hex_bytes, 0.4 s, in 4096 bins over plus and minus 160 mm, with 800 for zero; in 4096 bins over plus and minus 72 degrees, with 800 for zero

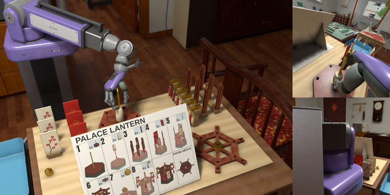R -118 856 998, 25 92 -30, -80 2 -60, 42, tips 15 21 122, 24 79 123, 6 77 124, -8 31 78, -18 32 70. Base. Camera 1803, 0 64 77, 100 1 0

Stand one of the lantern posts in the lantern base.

6F472056280977F6C89468008008007F97DF800800800800800800800800800800800800800
